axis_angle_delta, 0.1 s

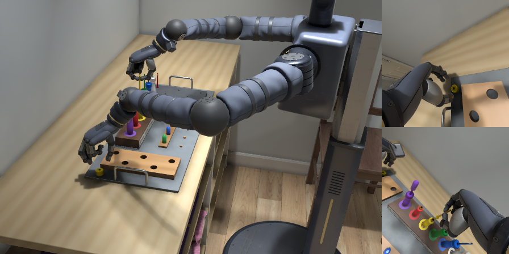R 604 155 196, 11 6 -99, 87 47 12, 0, tips 18 36 106, 19 52 108, 6 44 67, -10 41 60, -22 40 54. L 572 467 69, -3 4 -100, -81 -59 0, 40, tips 15 -20 124, 24 -74 125, 6 -74 125, -10 -41 66, -21 -39 59. Base. Camera -101 1437 854, 32 -81 -50, -92 -39 5

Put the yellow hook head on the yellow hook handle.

right position: 0.0 -0.1 -1.0; rotation: 0.74 0.67 -0.02 0.6; gripper: 0.0; thumb: 0.0 0.2 -0.1; index: 0.0 -0.3 -0.1; middle: 0.0 0.0 0.0; ring: 0.0 0.0 0.0; little: 0.0 0.0 0.0
left position: 0.0 0.0 0.0; gripper: 4.0; thumb: 0.0 0.0 0.0; middle: 0.0 0.1 0.0; ring: 0.0 0.0 0.0; little: 0.0 0.0 0.0
base: 0.0 0.0 0.0
